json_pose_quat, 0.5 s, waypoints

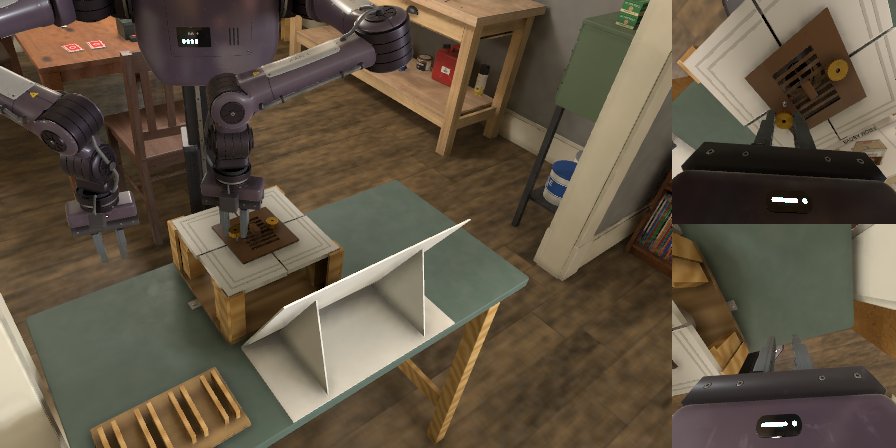R 394 -231 162, 0 1 -100, 15 -99 -1, 23. L 385 1 178, 0 0 -100, 34 94 0, 24. Base. Camera 1190 -80 846, -73 27 -62, 28 96 8
{"right": {"position": [0.394, -0.231, 0.162], "rotation": [0.003, -0.997, -0.077, 0.002], "gripper": 0.023}, "left": {"position": [0.385, 0.001, 0.178], "rotation": [0.000, -0.174, -0.985, 0.002], "gripper": 0.024}, "base": [0.000, 0.000, 0.000]}

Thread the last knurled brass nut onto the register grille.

{"right": {"rotation": [0.002, -0.997, -0.077, 0.001]}, "left": {"position": [0.374, 0.005, 0.168], "rotation": [0.002, -0.175, -0.985, -0.003], "gripper": 0.015}}
